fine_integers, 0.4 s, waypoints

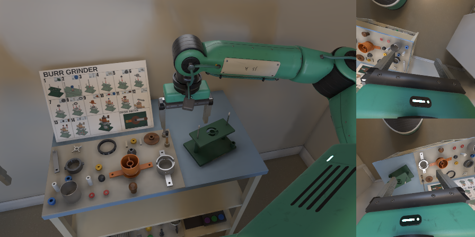R 495 77 342, 0 0 -100, 0 100 0, 110. L 411 600 280, 2 -11 -99, -11 99 -11, 110. Base. Camera 26 197 841, 69 -15 -71, -18 -98 3
49462,7684,34238,0,-31391,30,11000,41061,59962,28031,-1788,31170,-1668,11000,0,0,0

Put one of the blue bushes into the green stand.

49532,7712,34240,0,-31401,18,11000,42086,59137,26280,-1816,31207,-1680,11000,26,-11,4
